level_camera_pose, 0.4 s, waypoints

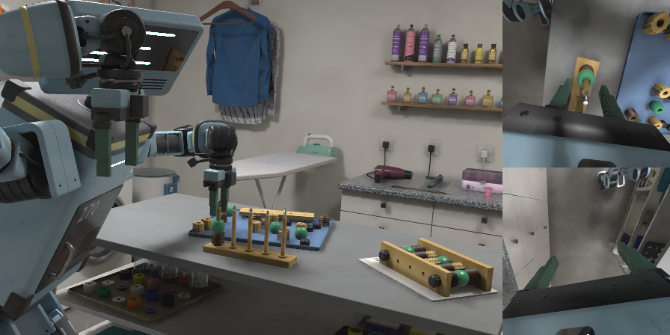R -211 145 911, 0 100 0, 14 0 99, 110. L -77 375 1586, 0 100 -1, 43 1 90, 50. Base. Camera 1338, 1 15 99, 100 -4 0
R447536478500600500514500599110 L481594646500600499543501590050 B500500500

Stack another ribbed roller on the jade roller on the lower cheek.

L488581651500600499542501591051
